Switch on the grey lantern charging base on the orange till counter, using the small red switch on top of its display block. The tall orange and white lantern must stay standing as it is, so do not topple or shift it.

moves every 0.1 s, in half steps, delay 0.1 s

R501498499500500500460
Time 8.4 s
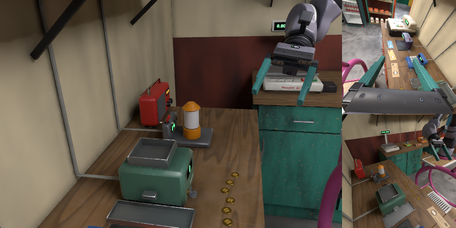C524 R553554392450547427414488550080e658463427

R497500506500504500460
R490504515501508499460
R481510535503516497460
R473518555504526496460
R467522569504534493460
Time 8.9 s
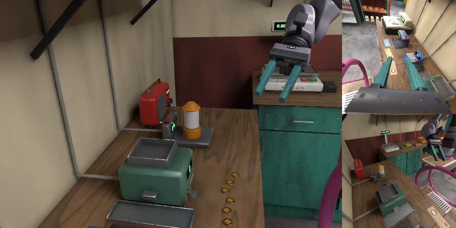C524 R549557399443549434421489560040e658463428

R465522576506538492500
R467524575506538492500
R470524572504538490500
R471524573504538490500
R474522570503538492500
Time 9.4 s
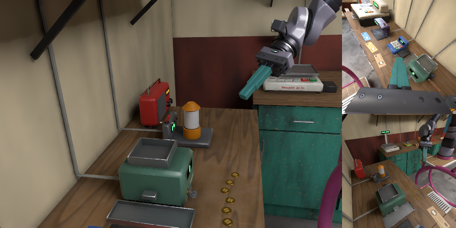C524 R540564420429557459446492584000e656463428

R474522568503538492500
R475522566503536492500
R475522566502538490500e479508490
R478524566502538490500e476510487
R480524565500538492500
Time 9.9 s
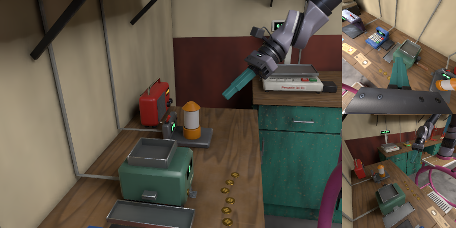C524 R533571439424564486477495597000e650466427

R481522566500538494500
R481524563500538494500
R481524563500538494500
R481524563499538496500
R481522563499538499500
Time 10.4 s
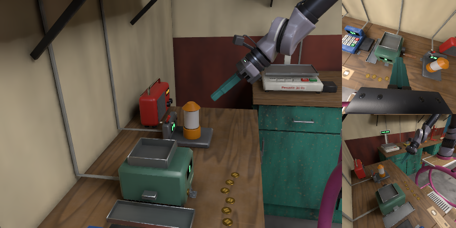C524 R527578457428568512513497599000e642470424

R481524563499538499500
R480526565500540500500
R481528566499540501500
R480528565499538501500
R480532573501538501500
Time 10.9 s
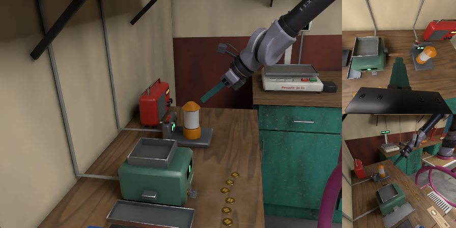C524 R522586476437569535548499588000e627480416

R477538573501538501500
R472546578500538503500
R470552583500534503500e433572521
R468554573501526501500e443568536
R471548562501518501500
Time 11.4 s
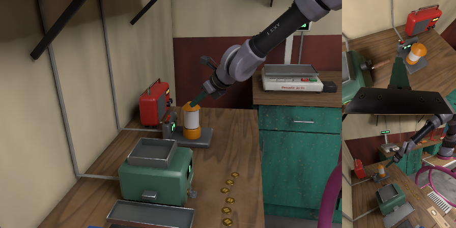C524 R514599497450568554573500568000e610498419

R476538541499510501500
R484524524
R493512510
R499502501501500501500
hold
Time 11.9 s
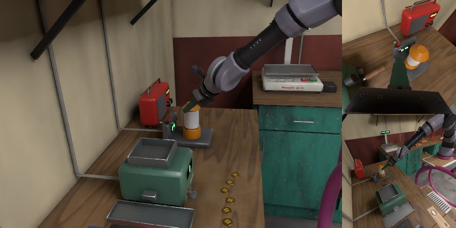C524 R509606504452568556576500565000e605506424

hold
hold
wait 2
R501496496
R501494496
hold
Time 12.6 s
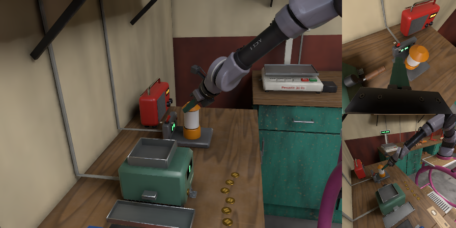C524 R509605504452568556576500565000e605505423

hold
R501500501
R496506507
R487514515
R479526529
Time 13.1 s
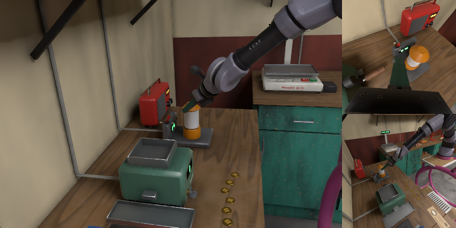C524 R508607506452568556576500565000e604507426

R470538541
R466544542
R467542541
R471534534
R476526524
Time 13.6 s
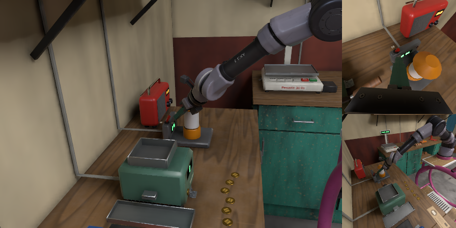C524 R499619517453568556576500565000e598521439

R477514514
R476506510501500499500
R476500507
R480498505
R483498505
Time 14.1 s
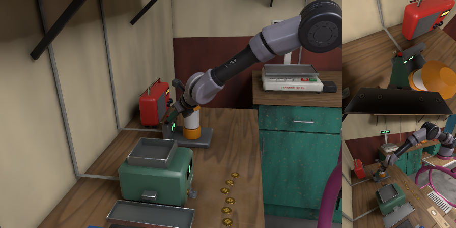C524 R492621520453568556576499564000e597528446

R487498504e501512521
R493496501
hold
hold
R501486493500498503500
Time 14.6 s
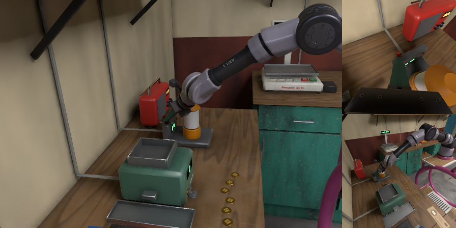C524 R491621520454568556577499564000e597530448

R509472483
R524452468
R536428459
R537414455
R534410461501500499540
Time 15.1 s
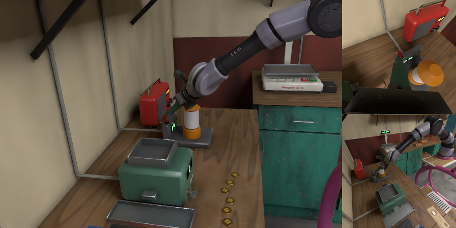C524 R497607512452568556576500565000e602513440

R530414465501500499540
R526422469500502500540
R519442479499502499540
R510464487499500499540
R507482496500500500540
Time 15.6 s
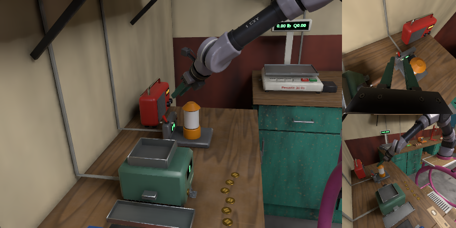C524 R502590506453568556576500565040e611499437

R503492497500500500540
R501498499
hold
hold
hold
